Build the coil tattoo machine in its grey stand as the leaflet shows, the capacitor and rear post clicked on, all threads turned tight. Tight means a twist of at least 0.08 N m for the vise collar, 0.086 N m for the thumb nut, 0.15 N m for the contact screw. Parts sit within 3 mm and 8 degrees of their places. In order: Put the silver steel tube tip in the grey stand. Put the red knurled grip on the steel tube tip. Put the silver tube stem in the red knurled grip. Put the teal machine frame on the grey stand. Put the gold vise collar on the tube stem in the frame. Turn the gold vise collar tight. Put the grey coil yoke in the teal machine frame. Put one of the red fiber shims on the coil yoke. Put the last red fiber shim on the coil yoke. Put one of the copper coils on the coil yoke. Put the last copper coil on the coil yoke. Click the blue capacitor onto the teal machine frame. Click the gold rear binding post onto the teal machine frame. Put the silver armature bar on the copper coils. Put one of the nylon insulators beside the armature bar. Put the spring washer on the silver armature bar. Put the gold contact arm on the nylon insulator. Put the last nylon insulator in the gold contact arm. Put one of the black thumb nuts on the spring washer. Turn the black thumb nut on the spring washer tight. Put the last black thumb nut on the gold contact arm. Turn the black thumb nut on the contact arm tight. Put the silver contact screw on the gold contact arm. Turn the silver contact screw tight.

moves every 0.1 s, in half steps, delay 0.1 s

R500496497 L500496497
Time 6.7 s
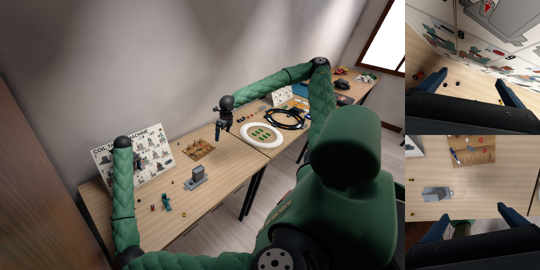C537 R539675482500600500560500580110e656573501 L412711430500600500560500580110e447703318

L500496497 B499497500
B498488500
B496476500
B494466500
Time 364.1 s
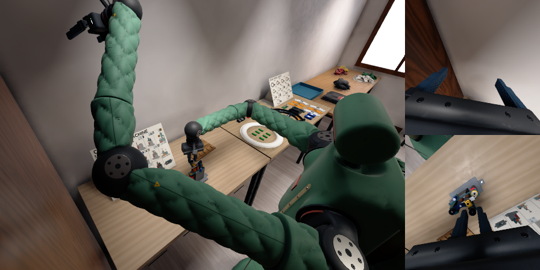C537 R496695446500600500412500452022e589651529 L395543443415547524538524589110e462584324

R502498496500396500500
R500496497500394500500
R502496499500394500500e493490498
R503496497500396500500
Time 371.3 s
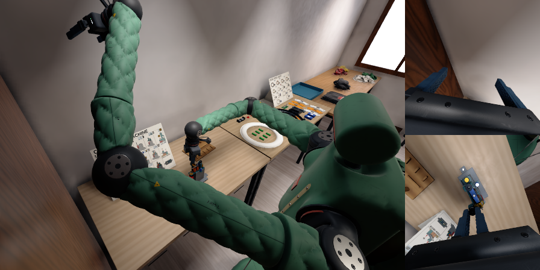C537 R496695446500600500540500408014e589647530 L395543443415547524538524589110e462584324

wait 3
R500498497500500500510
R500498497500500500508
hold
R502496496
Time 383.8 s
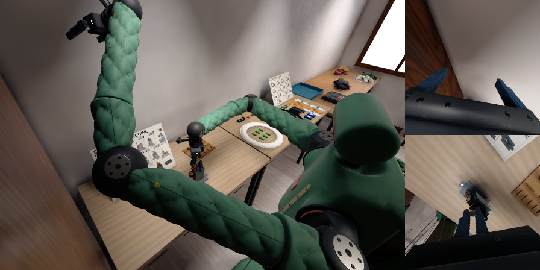C537 R499693442500600501495499600013e588642530 L395543443415547524538524589110e462584324

R502498496500612500500
R500498497500610500500e495512497
R500498497500608500500
R502498496500608500500
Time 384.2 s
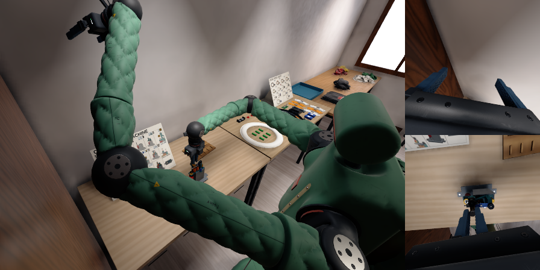C537 R499693442501600500571499570013e588643530 L395543443415547524538524589110e462584324

R502498496500608500500
R500498497500606500500e499512498
R502498499500608500500
R502498496500610500500
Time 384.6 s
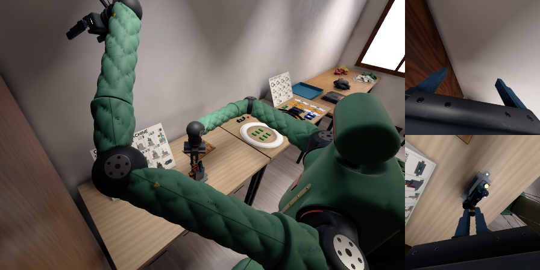C537 R499693442501600499600499496013e588645530 L395543443415547524538524589110e462584324

R502498496501610502500
R500498497500608500500e493508495
R500498497500610500500
R502496496502610499500
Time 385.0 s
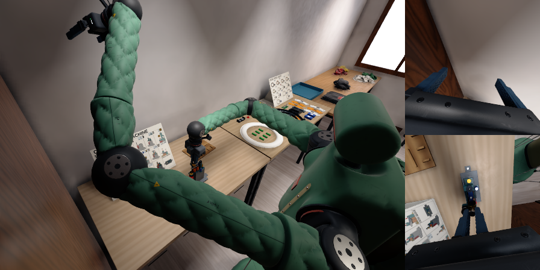C537 R499693442500600499564499423013e589647530 L395543443415547524538524589110e462584324

R502496496502608499500
R500498497500606500500
R500496497500610500500
R503496497501610502500e493508495
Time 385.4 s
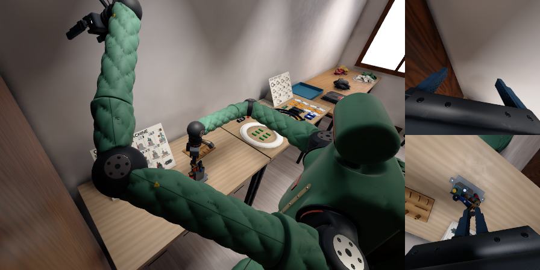C537 R499693442500600499487499401013e589650530 L394543443415547524538524589110e462584324

R502496496501608502500
R500496497500608500500
R500496497500610500500
R500496497500610500500
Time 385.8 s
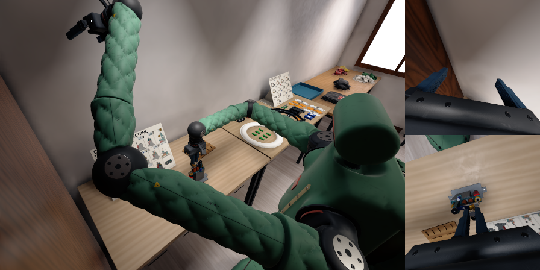C537 R499693442499600500418499443013e589652529 L395543443415547524538524589110e462584324

R500496497502608499500e493516495
R500496497502604499500
R503496497500564500500
R503496497500522500500
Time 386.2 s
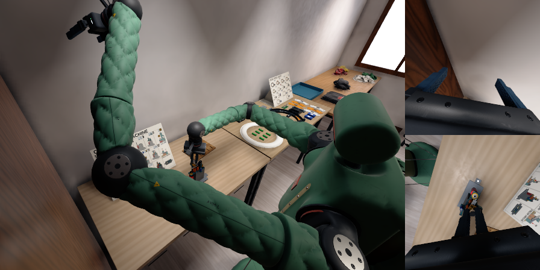C537 R499693442500600501402499521013e588655528 L395543443415546524538524589110e462584324

hold
hold
R500496497500500500510
R500496497499494498509
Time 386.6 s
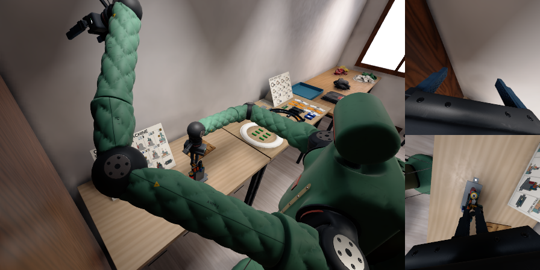C537 R499693442500600501405499530013e589655528 L395543443415547524538524589110e462584324

R502496496499456498500
R502498496500414500500e496490501
R500498497500398500500
R500496497500394500500
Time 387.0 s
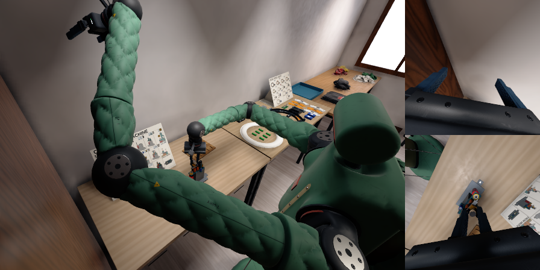C537 R499693442500600500401500487022e589654529 L395543443415547524538524589110e462584324

R502496496500394500500
R502498496500394500500
R500498497500392500500e494490499
R500496497500396500500
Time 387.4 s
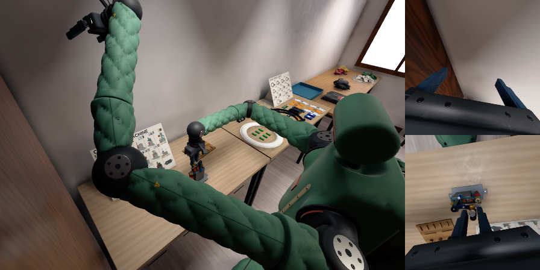C537 R499693442500600500441500419022e588652529 L395543443415547524538524589110e462584324

R500496497500394500500
R502498496500392500500
R503498497500394500500
R502496499500396500500e498492501
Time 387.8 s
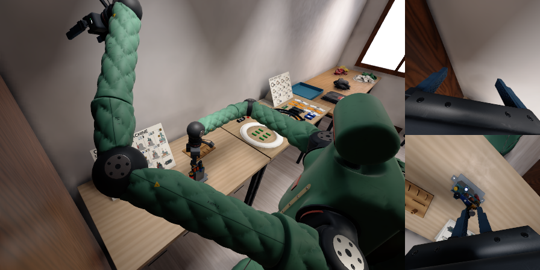C537 R499693442500600500518500402022e588649529 L395543443415547524538524589110e462584324

R500496497500394500500
R499496496500394500500
R502498496500396500500
R502496496500394500500e493490498
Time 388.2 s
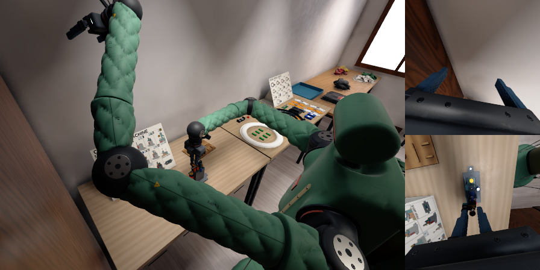C537 R499693442500600500583500444022e588647530 L395543443415547524538524589110e462584324

R502496496500392500500
R500496497500394500500
R500498497500396500500
R500498497500396500500
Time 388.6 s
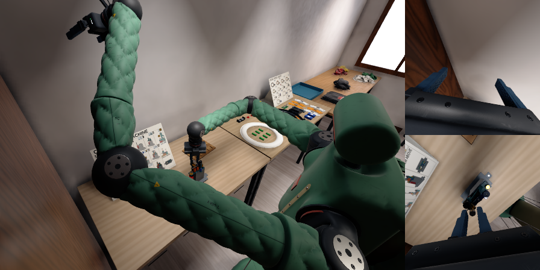C537 R499693442500600500598500522022e589645530 L395543443415547524538524589110e462584324

R502498496500394500500e492492496
R502496496500392500500
R502496499500392500500
R502496499502396499500
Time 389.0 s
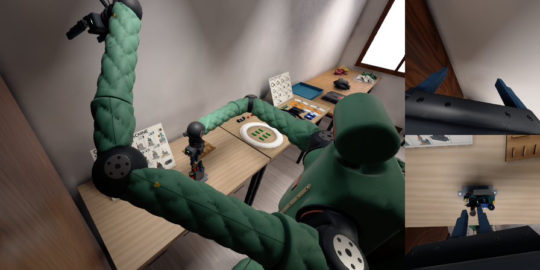C537 R499693442500600500552500586022e589642530 L395543443415547524538524589110e462584324

R500496497502394499500
R502496496500394500500
R502498496500396500500e493492498
R500498497500426500500
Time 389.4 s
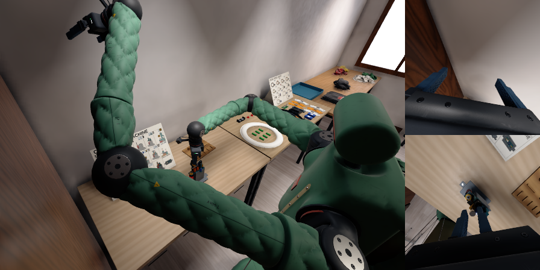C537 R499693442500600500465500593022e588640531 L395543443415547524538524589110e462584324

R500496497500470500500
hold
hold
R500498497500500500488
R500498497500506500500
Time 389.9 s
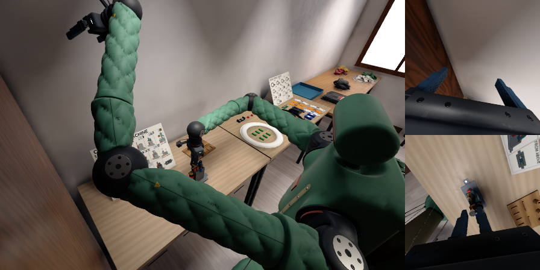C537 R499693442500600500452500588022e588640531 L395543443415547524538524589110e462584324

R502496496500544500500
R502496496500586500500
R502496496500602500500
R502496496500606500497
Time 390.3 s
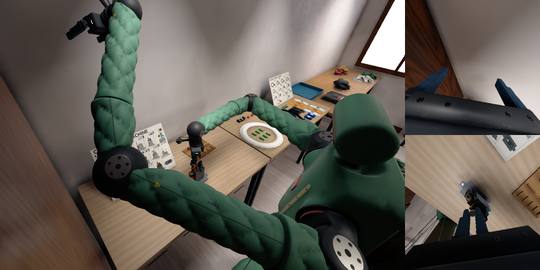C537 R499693442500600500493500600013e589641530 L394543443415547524538524589110e462584324

R502496496500608500497
R500496497500606500500e493508495
R500496497500608500500
R502496496500606500500
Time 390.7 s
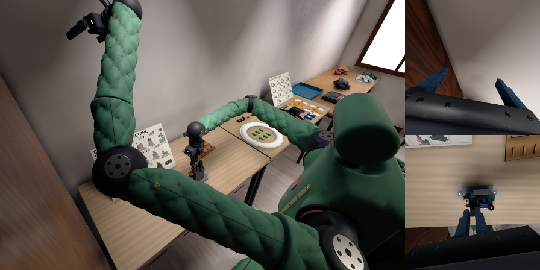C537 R499693442500600500568500573013e589643530 L395543443415546524538524589110e462584324

R502496496502606499500
R500496497500604500500
R500496497500606500500e495510497
R503496497500604500500
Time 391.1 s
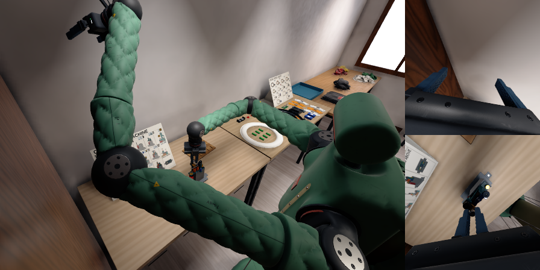C537 R499693442500600500600500502013e589645530 L395543443415547524538524589110e462584324

R502496496501606502497
R502496496503606500500
R500496497500604500500e495510497
R500496497500606500500
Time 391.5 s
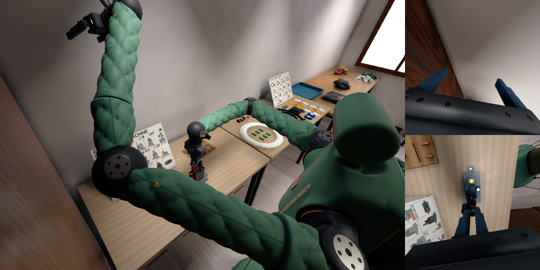C537 R499693442500600500571500429013e588647530 L395543443415547524538524589110e462584324

R500496497500608500500
R502496496500606500500
R500496497500606500497
R500496497500604500500e493510495
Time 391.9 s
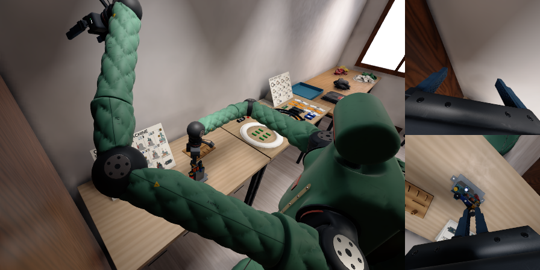C537 R499693442500600500497500400013e589649529 L395543443415547524538524589110e462584324

R502496496502606499500
R502496496503606500497
R500496497501606502500
R502496499500608500500
